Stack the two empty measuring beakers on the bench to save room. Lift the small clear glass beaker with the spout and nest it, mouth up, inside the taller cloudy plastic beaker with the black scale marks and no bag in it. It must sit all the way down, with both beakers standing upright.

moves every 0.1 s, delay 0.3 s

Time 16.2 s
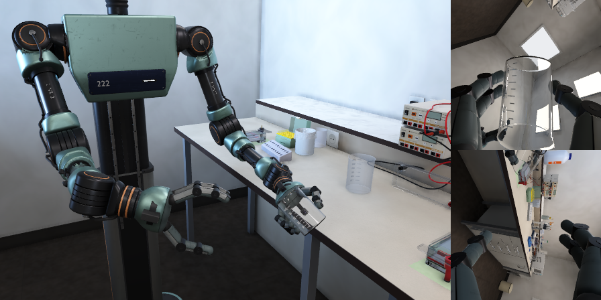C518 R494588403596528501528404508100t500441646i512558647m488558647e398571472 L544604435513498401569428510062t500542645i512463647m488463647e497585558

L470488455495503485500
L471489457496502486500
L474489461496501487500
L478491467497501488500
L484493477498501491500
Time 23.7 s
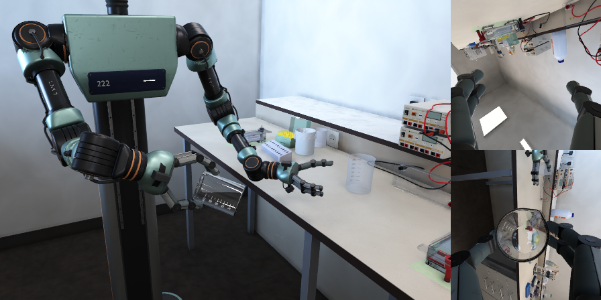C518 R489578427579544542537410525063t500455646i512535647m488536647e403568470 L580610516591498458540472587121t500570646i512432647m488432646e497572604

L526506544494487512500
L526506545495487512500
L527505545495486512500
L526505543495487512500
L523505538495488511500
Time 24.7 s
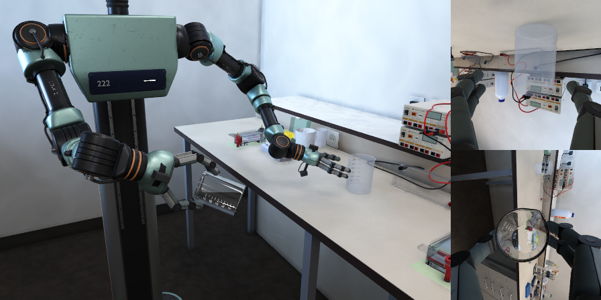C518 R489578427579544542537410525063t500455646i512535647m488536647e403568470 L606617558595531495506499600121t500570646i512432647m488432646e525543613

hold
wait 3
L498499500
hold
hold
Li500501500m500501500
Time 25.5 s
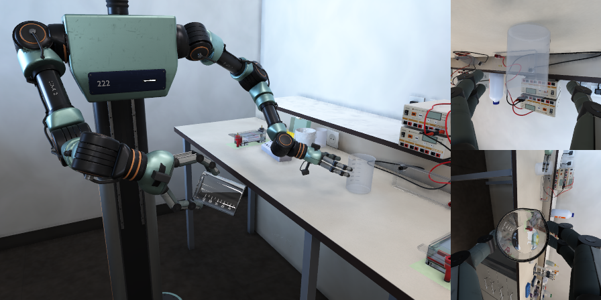C518 R489578427579544542537410525063t500455646i512535647m488536647e403568470 L607617560595532496504500600121t500570646i512432647m488432646e526542612

L505501501t500495500i500505500m500505500
L513504501i500505500m500505500
L522507500500500501500i500505500m500505500
L526509500t500498500i500505500m500505500
L526508500500500500500t500498500i500505500m500505500
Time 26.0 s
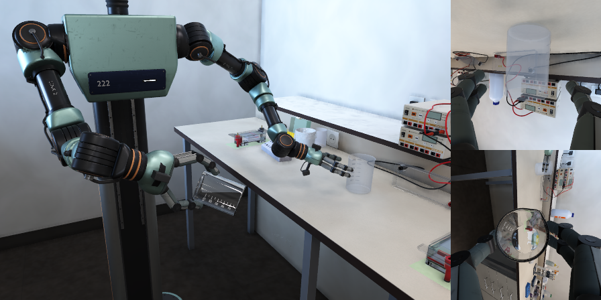C518 R489578427579544542537410525063t500455646i512535647m488536647e403568470 L609618560595532496504500600114t500566646i512436647m488436647e525544612

L521507500t500498500i500505500m500505500
L513504500t500497500i500505500m500505500
R498498501 L507502500t500497500i500505500m500505500
Lt500496500i500505500m500505500
Lt500496499i500505500m500505500
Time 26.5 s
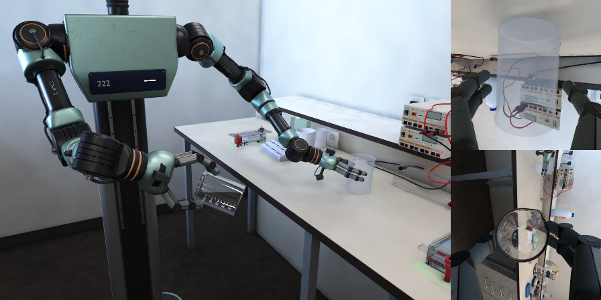C518 R489578427579544542537410525063t500455646i512535647m488536647e403568470 L622623559594533496504500600103t500563646i512442647m488442647e524553606

L499498501t500496499i500505500m500505500
Lt500496500i500505500m500505500
Lt500496500i500505500m500505500
Lt500501500i500505500m500501500
Lt500499500i500501500
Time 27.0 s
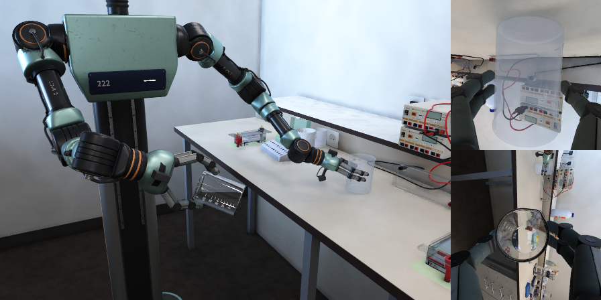C518 R489578427579544542537410525063t500455646i512535647m488536647e403568470 L623623559594533496504500600091t500557645i512450646m488449646e524553605

Lt500494500i500503500m500504500
Lt500488501i500506500m500507500
Lt500486501i500509500m500510500
hold
L498495501t500486500i500511500m500512500
L498490500
L497482497500501499500
L493477492499502498500
L484477481499506495500
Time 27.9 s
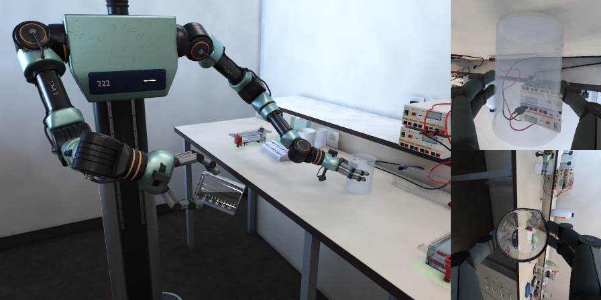C518 R489578427579544542537410525063t500455646i512535647m488536647e403568470 L623623559594533496504500600087t500555645i512451646m488450646e525551606

L475479469499509491500
L469484461499511489500
L466488456499513488500
L466491456499514487500
L466493456500514487500
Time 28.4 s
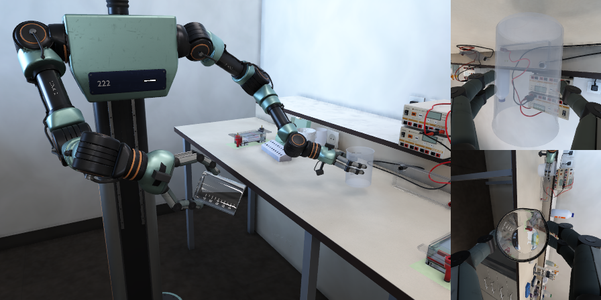C518 R489578427579544542537410525063t500455646i512535647m488536647e403568470 L615612549596524486514500599087t500555645i512451646m488450646e525549609

L466493455501513487500
L467492455501513487500
L466492454502514487500
L466492455503513487500
L466492455503513487500
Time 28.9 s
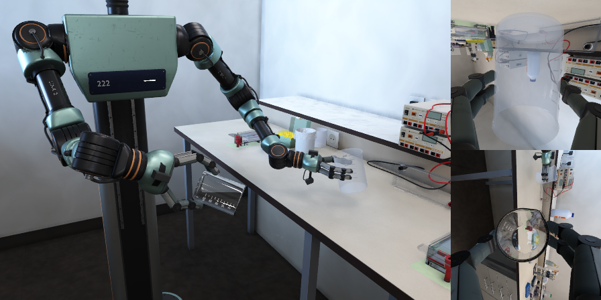C518 R489578427579544542537410525063t500455646i512535647m488536647e403568470 L598608524593503464536494593087t500555645i512451646m488450646e510566604

L466493455503513486500
L466492455504513486500
L466492455505512486500
L466492454505512486500
L467492456506511487500
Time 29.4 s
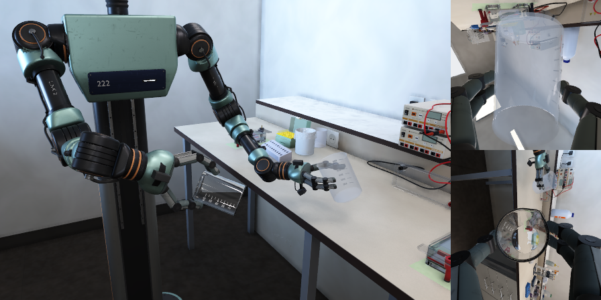C518 R489578427579544542537410525063t500455646i512535647m488536647e403568470 L581605500581484444553479582087t500555645i512451646m488450646e498578593

L467492456506511487500
L467492456507511486500
L467492454507511485500
L468492455507510486500
L468491456508509486500
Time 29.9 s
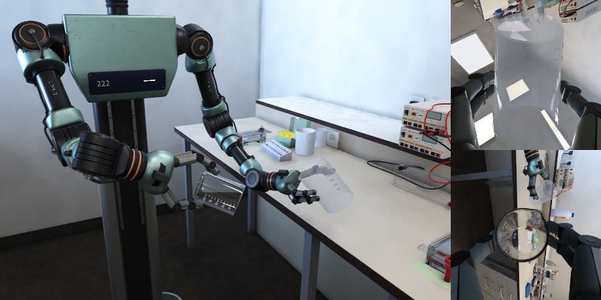C518 R489578427579544542537410525063t500455646i512535647m488536647e403568470 L563601475563473427560458568087t500555645i512451646m488450646e490584580

L467491456509509486500
L467491456509508486500
L467491454509508485500
L467491455509508485500
L468491456509507486500
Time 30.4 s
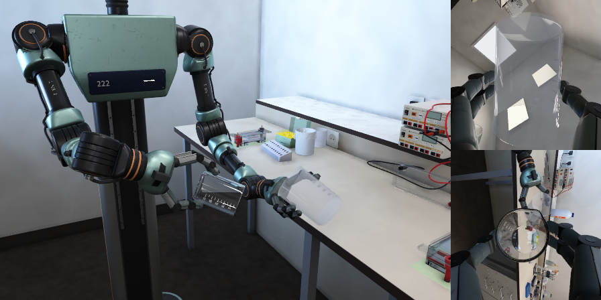C518 R489578427579544542537410525063t500455646i512535647m488536647e403568470 L546597450543471414556434550087t500555645i512451646m488450646e485587566

L471492460509506487500
L474492465508505488500
L481495476506503492500
L488496486503502495500
L494498494
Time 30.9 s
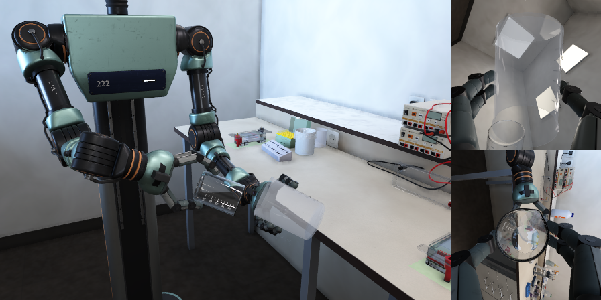C518 R489578427579544542537410525063t500455646i512535647m488536647e403568470 L529593427526477406542415533087t500555645i512451646m488450646e480587550

L498498499
hold
hold
hold
hold
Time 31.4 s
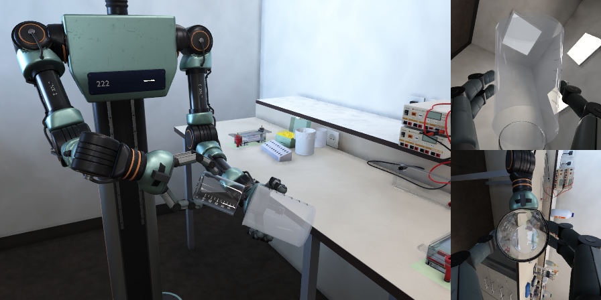C518 R488578427579544542537410525063t500455646i512535647m488536647e403568470 L525592421522479405537412528087t500555645i512451646m488450646e479587547

R502499500
R506499500
R513500499
R518503498500501500500
R521506497
R523507496
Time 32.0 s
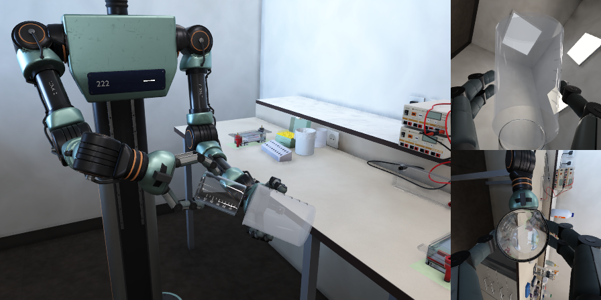C518 R490578426579544542537410525063t500455646i512535647m488536647e405566469 L525592421522479405537412528087t500555645i512451646m488450646e479587547

R522507496
R520507496
R516507497
R512506499
R507504500
